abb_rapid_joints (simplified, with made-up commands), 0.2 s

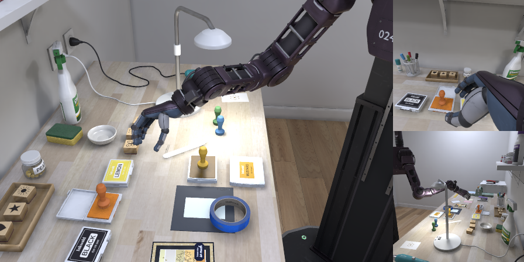R joints 3 29 0 103 0 -57 84, 529 -335 167, 57 23 -79, 49 -87 10, 40, tips 12 13 105, 18 65 105, 3 66 105, -11 66 103, -23 67 92. Torso joints 770. Camera 882 260 672, -54 -63 -57, -76 65 0
MoveAbsJ [3.2,28.6,-0.1,102.7,-0.4,-57.1,83.6], v10, fine, tool0;
g_MoveTo 39.7;
Set_thumb [12.3,13.2,104.5];
Set_index [18.0,64.9,105.3];
Set_middle [2.9,66.0,105.5];
Set_ring [-10.5,65.9,102.6];
Set_little [-23.3,67.3,92.0];
Set_torso [769.6];

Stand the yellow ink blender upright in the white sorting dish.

MoveAbsJ [-10.2,29.0,5.9,114.9,-0.4,-54.5,88.1], v300, fine, tool0;
g_MoveTo 39.8;
Set_thumb [12.4,13.1,104.5];
Set_index [18.0,64.9,105.1];
Set_middle [2.9,66.5,105.5];
Set_little [-23.1,66.7,91.8];
Set_torso [770.7];
